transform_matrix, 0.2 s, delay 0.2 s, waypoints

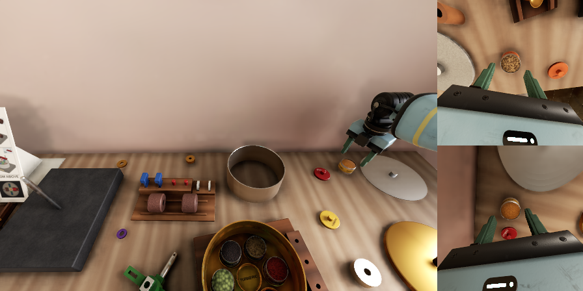R 612 -478 71, 0 0 -100, -87 -50 0, 61. L 209 735 71, 0 0 -100, -38 -92 0, 62. Base. Head 0 44. Camera 167 0 554, 72 0 -69, 0 -100 0
right matrix: 0.497 -0.868 -0.002 0.612 -0.868 -0.497 0.004 -0.478 -0.004 0.000 -1.000 0.071; gripper: 0.061
left matrix: 0.925 -0.381 -0.004 0.209 -0.381 -0.925 -0.001 0.735 -0.004 0.002 -1.000 0.071; gripper: 0.062
base: 0.000 0.000 0.000
head: -0.001 0.767

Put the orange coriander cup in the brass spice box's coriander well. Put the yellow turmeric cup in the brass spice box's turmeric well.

right matrix: 0.497 -0.868 -0.001 0.612 -0.868 -0.497 0.003 -0.478 -0.003 -0.001 -1.000 0.065
left matrix: 0.921 -0.389 -0.002 0.209 -0.389 -0.921 0.001 0.735 -0.003 0.000 -1.000 0.066
head: 0.014 0.766
